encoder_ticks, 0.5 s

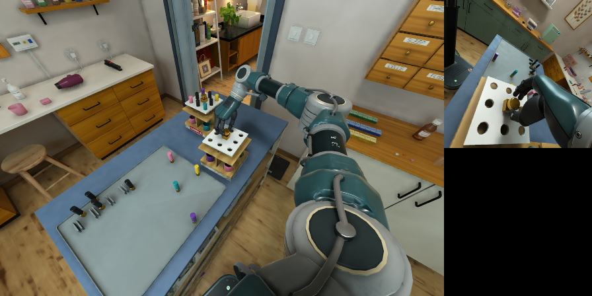R joints 74 65 -78 60 126 -90 -100, 550 -405 222, -1 7 -100, -3 100 7, 30, tips 16 24 124, 24 69 125, 7 69 125, -10 40 66, -21 39 59. Torso joints 855. Base. Head -39 48. Camera 159 -56 714, 50 -42 -76, -63 -78 2
2891,2787,1165,2728,3476,1023,912,30,16,24,124,24,69,125,7,69,125,-10,40,66,-21,39,59,855,0,0,2048,1603,2593

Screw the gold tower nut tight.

2897,2763,1164,2698,3461,978,870,7,17,46,118,23,57,123,6,57,122,-10,40,63,-21,39,56,855,0,0,2048,1603,2594
